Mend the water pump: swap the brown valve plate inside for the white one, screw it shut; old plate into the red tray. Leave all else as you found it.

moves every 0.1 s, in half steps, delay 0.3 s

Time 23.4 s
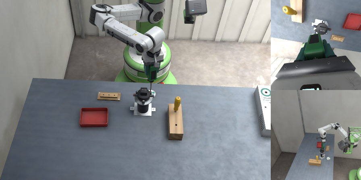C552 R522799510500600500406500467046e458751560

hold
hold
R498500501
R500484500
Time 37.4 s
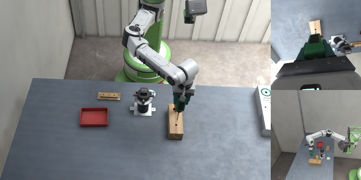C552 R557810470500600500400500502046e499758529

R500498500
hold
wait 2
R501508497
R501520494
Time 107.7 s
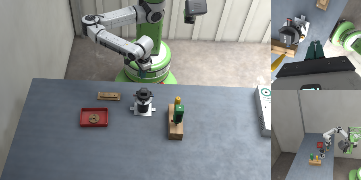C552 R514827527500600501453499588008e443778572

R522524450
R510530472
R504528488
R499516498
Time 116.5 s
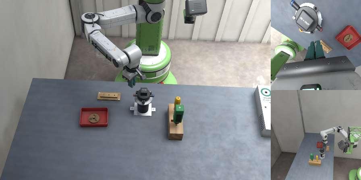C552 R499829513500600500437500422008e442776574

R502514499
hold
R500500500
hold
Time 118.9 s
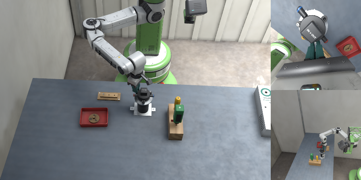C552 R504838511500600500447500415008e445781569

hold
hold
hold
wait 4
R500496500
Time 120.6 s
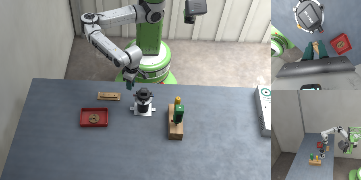C552 R494833513494600493460491409021e441778578

R413554528503460501500
R418558528509462499500
R425560528514464496500
R437560525517466496500
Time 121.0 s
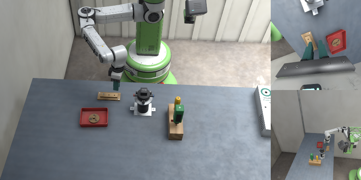C552 R475843519493599485486484402021e435783597

R449558521518470498500
R470552513513480498500
R488546508509490499500
R499534503
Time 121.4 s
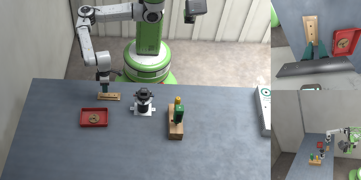C552 R459855524499600493512493401021e434790607

R500522500e502518496
R500512500
R500504500
hold
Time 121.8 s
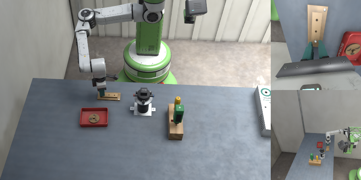C552 R455865526500600500522500402021e434794605

hold
R500498500500500500479
hold
R500500500
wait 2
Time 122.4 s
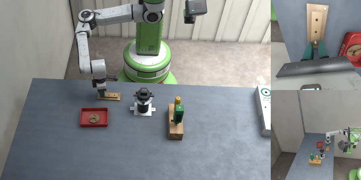C552 R455867526500600500521500402021e434795605

hold
hold
hold
R500482500
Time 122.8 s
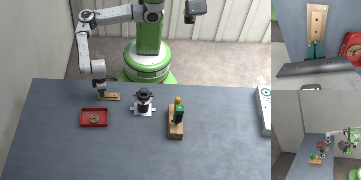C552 R455867526500600500521500402008e434795605

R502464499500498500500
R503452491500490500500
R505448478500480500500
R512442461500470500500
R521440445500464500500
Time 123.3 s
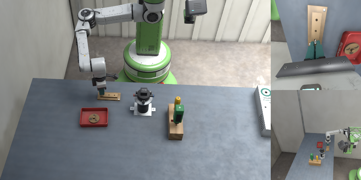C552 R455862526500600500523500403008e434793605

R529442438500462500500
R535446436500462500500
R543448438500462500500
R548450438500462500500
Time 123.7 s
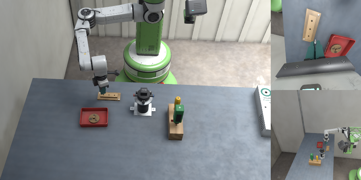C552 R458850517500600500544500410008e435786598

R554452443500462500500
R559454447500462500500
R566458452500462500500
R571460458498462501500
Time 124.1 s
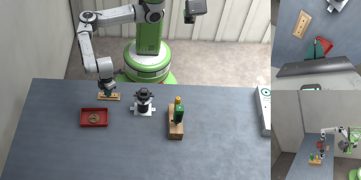C552 R467839504500600500567500426008e438780583

R575462465498462501500
R581466473500462500500
R585474480500462500500
R588478488500462500500
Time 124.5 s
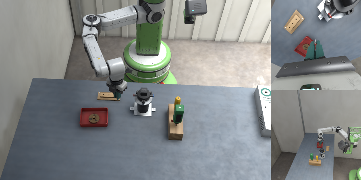C552 R481830494500600500585500447008e445776570

R589486497500462500500
R586496503499464498500
R571512510499468498500
R553526511502474499500
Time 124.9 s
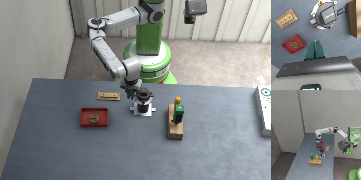C552 R499825490499600500596501473008e452772559

R529530507502484499500
R512526504500492500500
R501516502
hold
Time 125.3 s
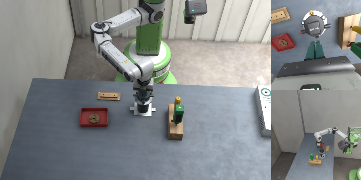C552 R513829492500600500600500494008e457773553

R500500500500500500500
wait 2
R500502500
R500506500
R499508498
R499510498
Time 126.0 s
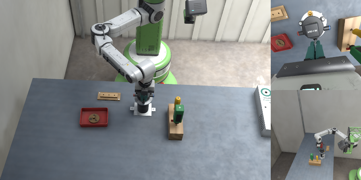C552 R514831492500600500600500496008e457775552

R499510498
R500510500
R500508500
R500508500
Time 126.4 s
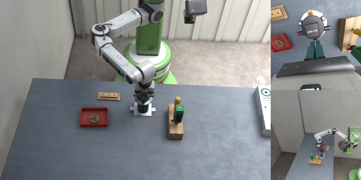C552 R514833492500600500600500496008e457776552

R498508501
R498510501
R500510500
R501510502
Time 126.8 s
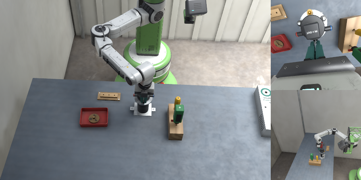C552 R514835491500600500600500496008e457777552

R501506502
hold
hold
hold
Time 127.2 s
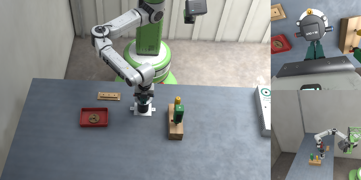C552 R514837492500600500600500496008e457779552

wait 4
R498498501500500500540
R498498501500500500540
R498498501500500500540
R500498500500500500540
R500498500501500502540
R500500500501500502540
R501500502500500500540
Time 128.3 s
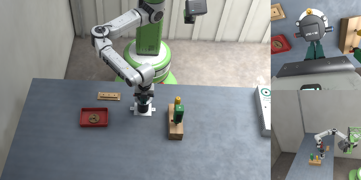C552 R513838492500600500600500496011e457779552

R499500503500500500540
R500498500500500500533
hold
hold
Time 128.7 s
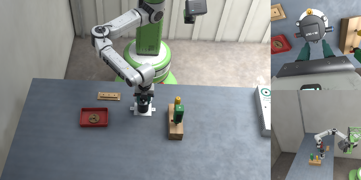C552 R513838492500600500600500496047e457779552

hold
R500498500
R500484500
R500468500501504497500
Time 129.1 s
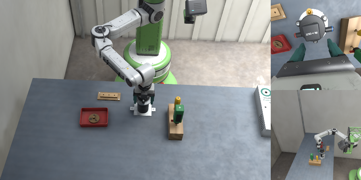C552 R513838491500600500600500496076e457779552

R501466494499516496500
R502472489499526496500
R506476484500534493500
R506476480499538491500
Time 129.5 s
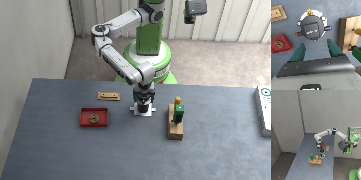C552 R513833491501600500600499494076e457777552

R506476477497538492500
R508476476498538494500
R510478475498538494500
R509478473498538494500
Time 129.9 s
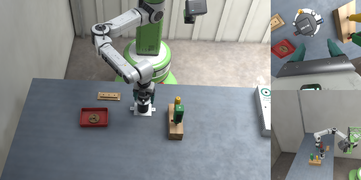C552 R514828488506600499595494469076e458775551

R510478475497538495500
R510478475497540495500
R510478475495540496500
R510478475495538496500
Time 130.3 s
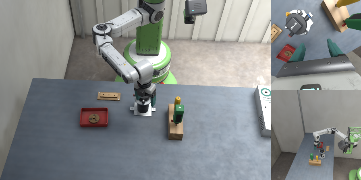C552 R516824482509599496582490444076e460774550

R513478477496538498500
R513478477498538497500
R513478477496538498500
R513480477497538499500
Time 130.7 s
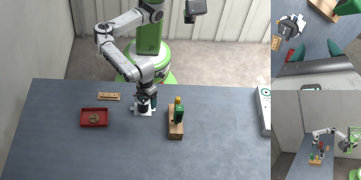C552 R518819477510599490563486424076e462771548

R515480478497540499500
R517480479499540498500
R517478482497538499500
R518478481497538499500
